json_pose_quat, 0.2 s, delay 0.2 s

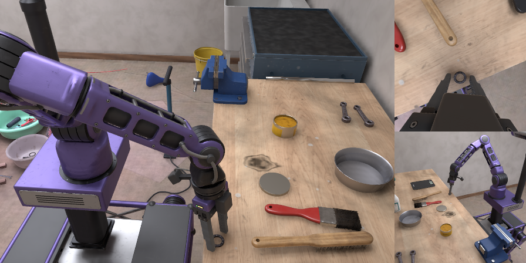R 391 -209 19, 15 -9 -99, -48 -87 1, 46. Camera 382 -663 649, -6 80 -60, 100 8 0
{"arm": {"position": [0.391, -0.209, 0.019], "rotation": [0.024, 0.965, -0.249, 0.083], "gripper": 0.046}}

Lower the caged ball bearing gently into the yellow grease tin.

{"arm": {"position": [0.391, -0.209, 0.013], "rotation": [0.026, 0.964, -0.251, 0.084]}}
